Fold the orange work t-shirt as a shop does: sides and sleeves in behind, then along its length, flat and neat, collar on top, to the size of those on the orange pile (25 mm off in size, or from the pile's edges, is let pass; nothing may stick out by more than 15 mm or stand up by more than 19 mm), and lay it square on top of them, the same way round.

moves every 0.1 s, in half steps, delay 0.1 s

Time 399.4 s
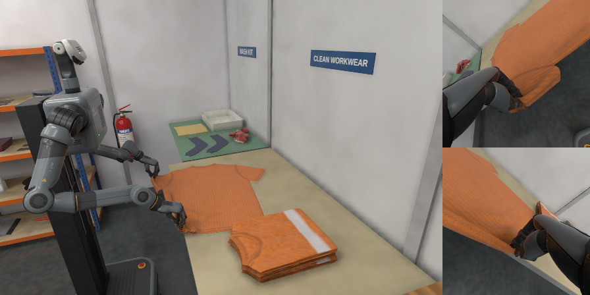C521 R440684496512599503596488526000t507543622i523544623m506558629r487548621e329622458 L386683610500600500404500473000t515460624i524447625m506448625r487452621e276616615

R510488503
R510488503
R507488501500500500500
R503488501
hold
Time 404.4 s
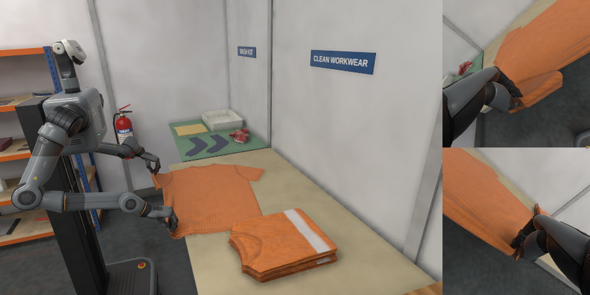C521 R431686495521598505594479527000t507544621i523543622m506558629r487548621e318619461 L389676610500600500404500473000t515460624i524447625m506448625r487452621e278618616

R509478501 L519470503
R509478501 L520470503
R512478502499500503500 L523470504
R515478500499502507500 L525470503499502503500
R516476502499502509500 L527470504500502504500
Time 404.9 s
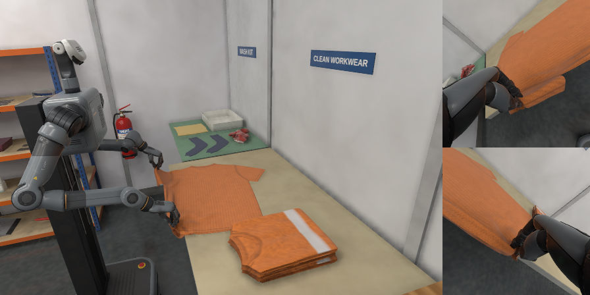C521 R434681495519598505594480527000t507544621i523543622m506558629r487548621e320618459 L394668611500600500404500473000t515460624i524447625m506448625r487452621e282620617

R518476501497502510500 L530470505500502504500
R518476501497502510500 L534470504499502503500
R519476503497502510500 L536472505499502503500
R519478503497502510500 L535476506500502504500
R512488502 L523486504
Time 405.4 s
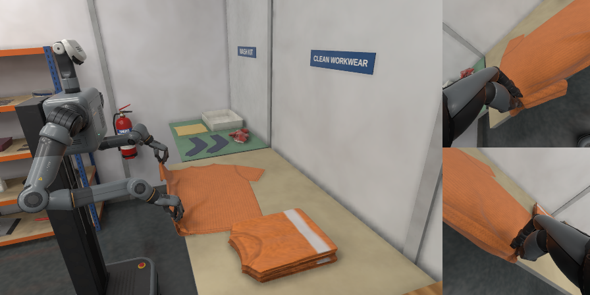C521 R438674496510599503596489525000t507544621i523543622m506558629r487548621e327619455 L403660612496600499403496475000t515460624i524447625m506448625r487452621e293627620

L509494501
hold
hold
hold
hold
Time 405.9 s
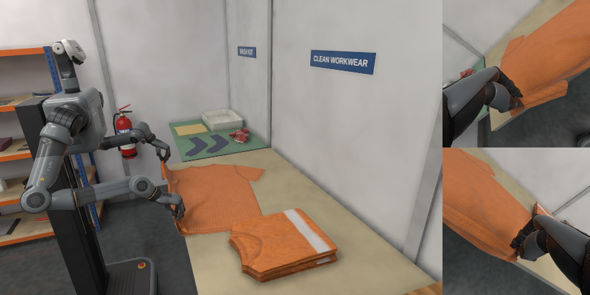C521 R439673496509600502597491524000t507544621i523543622m506558629r487548621e330619454 L405659612495600499403495475000t515460624i524447625m506448625r487452621e297628621

L503502501
L503504501
R500500500 L504504500
L503502501
hold
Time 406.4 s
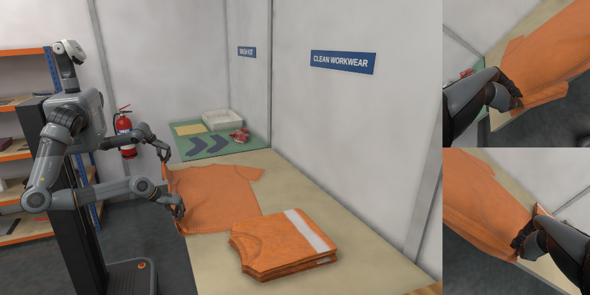C521 R439674496509600502597491524000t507544621i523543622m506558629r487548621e330619454 L406660613496600499403495475000t515460624i524447625m506448625r487452621e298629621

hold
L500500500
R500500500
hold
R504498500501500502500 L504496500
R513490501500500506500 L518486501501502502500
R520482503498502512500 L534478504499504503500
R525482503499502513500 L545480504498504505500
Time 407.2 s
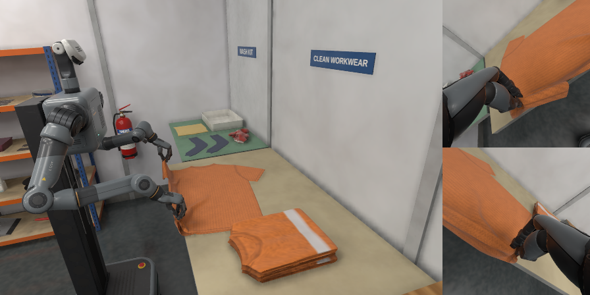C521 R441672496504600502597495524000t507544621i523543622m506558629r487548621e335620453 L410657613495600499403494476000t515460624i524447625m506448625r487452621e303630622

R527486502498502512500 L547484505
R525488503496502512500 L548486507500502504500
R525488503496502512500 L548488507500502504500
R525490503498502512500 L550494506499502503500e560504515
R527494502498502512500 L551498508499504503500
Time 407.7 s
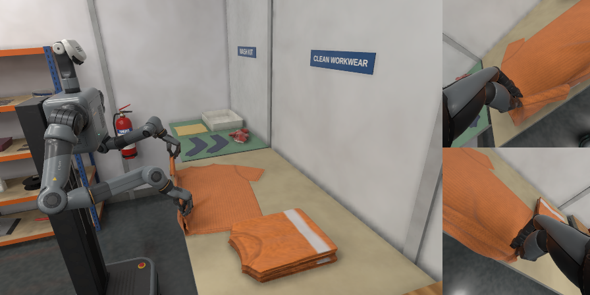C521 R448669496494600500597506522000t507544621i523543622m506558629r487548621e345620452 L421654615490600498403490478000t515460624i524447625m506448625r487452621e317633624

R527496504498502512500 L551502508500504504500
R527498504498502512500 L550504506500502504500
R527500502498502512500 L550508506499502503500
R527502502496502510500 L550512506499502503500
R525506503496502510500 L548514507499502503500
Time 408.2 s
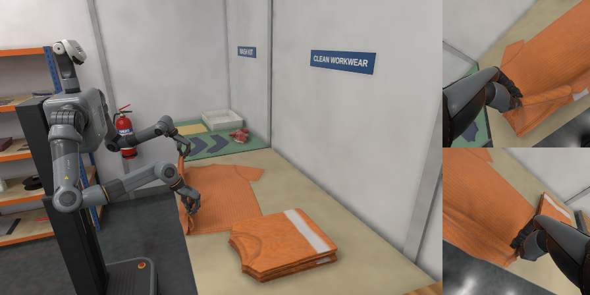C521 R455668497483599498597517520000t507544621i523543622m506558629r487548621e358621454 L435656616486599497403486481000t515460624i524447625m506448625r487452621e333633626

R525508503498502512500 L545516505501502502500
R523510504498502512500 L543522506501502504500
R523512504497502510500 L543524504500502504500
R522514502497502510500 L541526505499502503500
R520514503497502510500 L538526504499502503500
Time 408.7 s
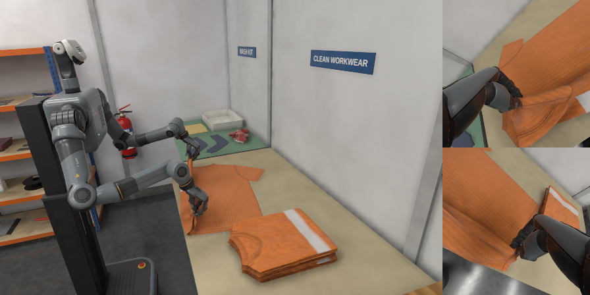C521 R462672498472596496594528517000t507544621i523543622m506558629r487548621e371621458 L449662618482598497403482483000t515460624i524447625m506448625r487452621e347630626

R519516503499502509500 L535528506499502503500
R519518503499502509500 L532530504
R516518502497500510500 L530530505501502502500
R513514501497500510500 L525526503
R507508501 L513514501
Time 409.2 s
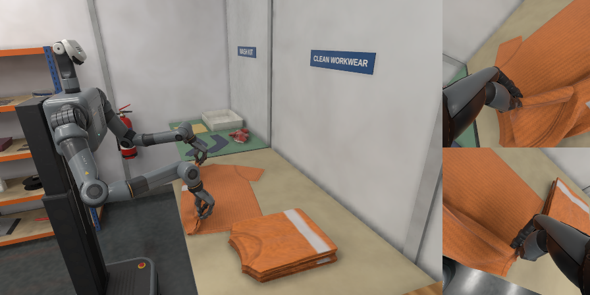C521 R466676498464593495592537516000t507544621i523543622m506558629r487548621e378621462 L457669619479598497403479484000t515460624i524447625m506448625r487452621e354628626

L504504499
hold
hold
hold
hold
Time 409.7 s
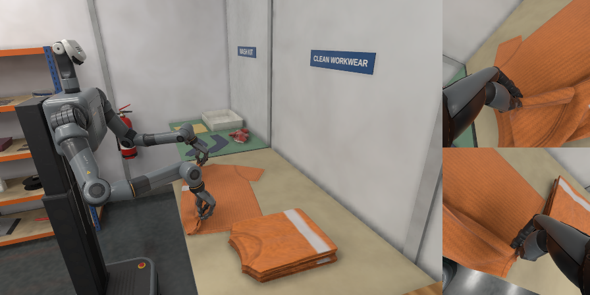C521 R466676498463593495591538515000t507544621i523543622m506558629r487548621e380621463 L458670619480598497403479484000t515460624i524447625m506448625r487452621e355627625

R502504499499502503500 L504506500499502503500
R499508498500502504500 L509512501
R498512501500500506500 L515514500500500504500
R500514500499500507500 L517518500498500505500
R499516498497502510500 L517520500498502505500
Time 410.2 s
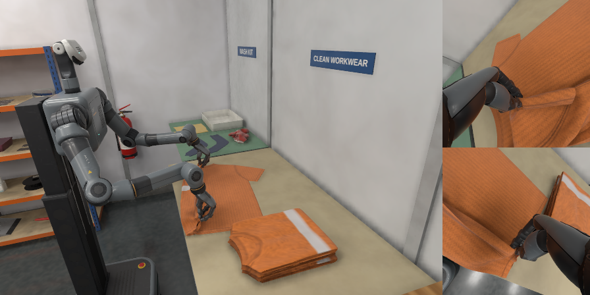C521 R466679498459591495590541514000t507544621i523543622m506558629r487548621e381620464 L460673619477597497404476485000t515460624i524447625m506448625r487452621e358626625

R499516498497502510500 L518524501500502506500
R497516499497500510500 L518524501500502506500
R497518499497500510500 L519524499498502505500
R497518497497502510500 L518526497498500505500
R497516499499502509500 L516526498500500504500e529482501
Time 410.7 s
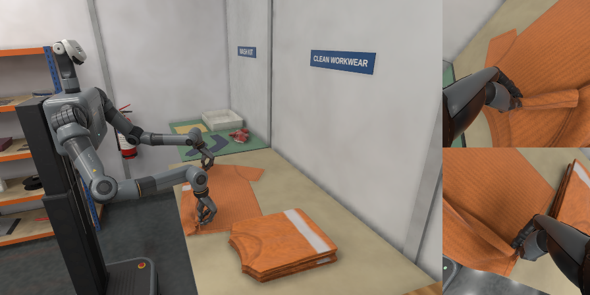C521 R465683498451587493586550512000t507544621i523543622m506558629r487548621e384620466 L465680619471596495405470487000t515460624i524447625m506448625r487452621e366623623

R497516499499500509500 L514524498500502504500e526480507
R497514499499500509500 L512522502500502504500e525480503
R497512499499502507500 L509518501500500504500e523484497
R497510499498502505500 L509514501499500503500
R499506498499500503500
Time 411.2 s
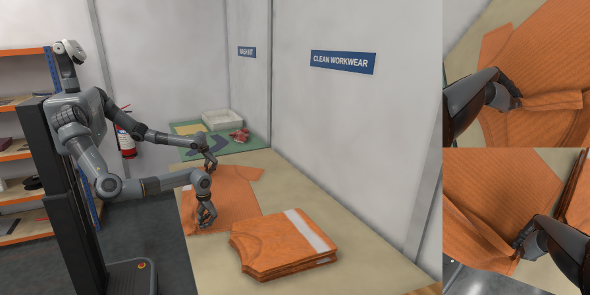C521 R464687497443582493582557510000t506544621i523543622m506558629r487548621e388619469 L468686619466594495407466488000t515460624i524447625m506448625r487452621e374617623

L500502500500500500500
R500498500 L498500501
hold
hold
hold
R502500499500500494500t514529485i499487493m500480490r500502501 L502500499500500496500t507463481i498521490m500510495r500498500
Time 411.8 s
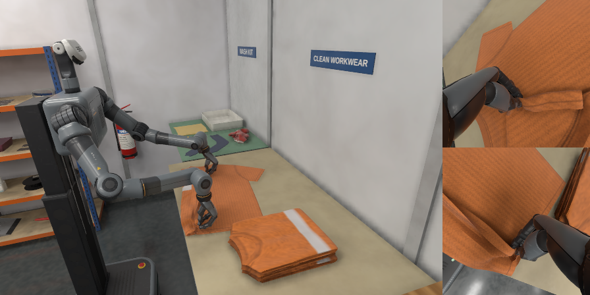C521 R464687497443582493581557511000t506544621i523543622m506558629r487548621e388619470 L468686619466594495407466488000t515460624i524447625m506448625r487452621e374617623

R502498499502500488500t511508496i500505501m500496496r499512502 L503502501501500491500t504485492i500503497m500497498r499492500
R504498499503500486500t508483502i502524503m500511497r498522501 L503502501502500488500t502511499i501485500m500484500r498474502
R506498498502500484500t507475503i503530503m500517497r498524501 L504502500502500488500t502521500i502481500m500480500r498472501
R507498497502500484500t510473503i502525501m500517497r499514499 L507502501502500488500t502526501i502478499m500481500r498483499
R507500497502500484500t505486500i501514499m500509498r499507499 L510504503502500488500t500515500i501489499m500490500
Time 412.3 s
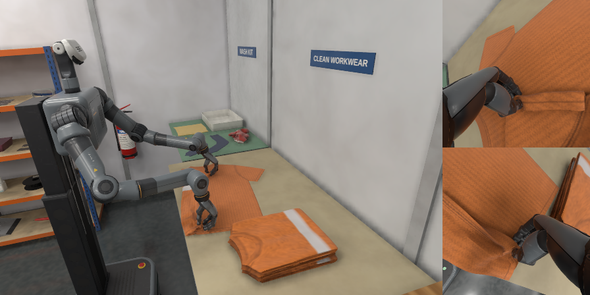C521 R466687497453588494588547511027t514526624i525567625m506571626r485571622e383621467 L470687619474597496404474488026t517473624i525432625m506430625r485426623e370619624

R510502498502500484500t502496500i500505500m500502500 L512504502502500488500t500505500m500497500r500500499
R511502500502500484500 L513502501502500488500t500499500i500501500
R513502499502500484500t499501500 L513500501502500488500t500499500
R512502497503500486500e489500489 L514502503502500488500
R511500500503500486500 L514502503501500487500
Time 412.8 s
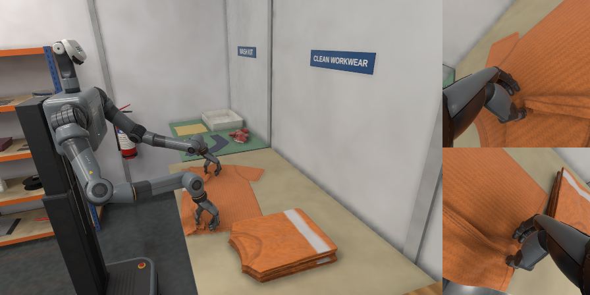C521 R469688496466594495593535512041t517518624i526575625m506575625r485575621e380622465 L473688620483599498402483487040t517482623i526425624m506425624r485425621e369620623

R511500500502500484500 L513502501501500487500
R511500500502500484500 L514500503502500488500
R513500499502500484500 L514500503502500488500
R514500498502500484500 L514500503502500488500
R514498498502500484500 L516500502502500488500
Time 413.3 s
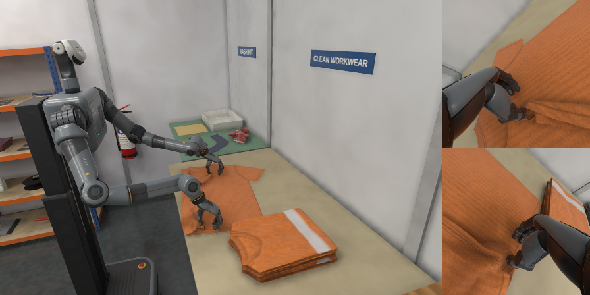C521 R473688496479598497597521513040t517518623i526575625m506575625r485575621e376622464 L478688620495600499401495487040t517482623i526425624m506425624r485425621e368621623

R515498500502502484500 L518498501502500488500
R515498500502502484500 L516498502502500488500
R511498500502500484500 L515498505502500488500
R509496501502500484500 L514498503502500488500
R509496501502500484500 L514496503502500488500
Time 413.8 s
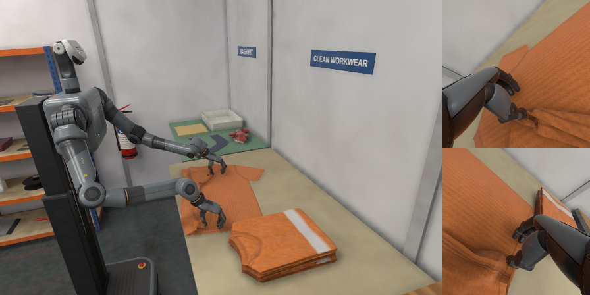C521 R477687496494600499599506513040t517518623i526575625m506575625r485575621e373624464 L483688621505600501401505487040t517482623i526425624m506425624r485425621e369621622

R509498501501500487500 L513498501500500489500e500498504
R510500503501500491500 L513498501501500491500e506494504
R512498502500500496500 L514498503e510494498
R509488501501500497500 L513488501e508494499
R506478500 L511478500
